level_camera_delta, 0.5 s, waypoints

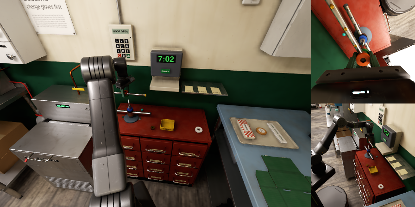R -214 529 784, 0 100 0, -51 0 -86, 35. Base. Camera 756, 0 62 79, 100 0 0

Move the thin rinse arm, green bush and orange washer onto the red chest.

R467542557500511500490 B500500500
